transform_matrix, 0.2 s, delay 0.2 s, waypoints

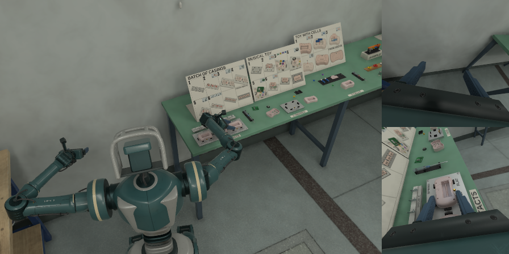R 581 -534 854, 18 -79 -58, -98 -21 -1, 50. L 475 362 970, 82 -11 -56, -14 -99 -1, 92. Base. Camera -839 -89 2242, 72 -10 -68, -19 -98 -6
right matrix: 0.119 -0.977 0.176 0.581 -0.572 -0.212 -0.792 -0.534 0.812 -0.007 -0.584 0.854; gripper: 0.050
left matrix: 0.552 -0.141 0.822 0.475 -0.083 -0.990 -0.114 0.362 0.830 -0.006 -0.558 0.970; gripper: 0.092
base: 0.000 0.000 0.000

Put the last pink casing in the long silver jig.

right matrix: 0.121 -0.978 0.168 0.582 -0.577 -0.207 -0.790 -0.534 0.808 -0.001 -0.590 0.851; gripper: 0.068
left matrix: 0.552 -0.141 0.822 0.475 -0.083 -0.990 -0.114 0.362 0.830 -0.005 -0.558 0.970
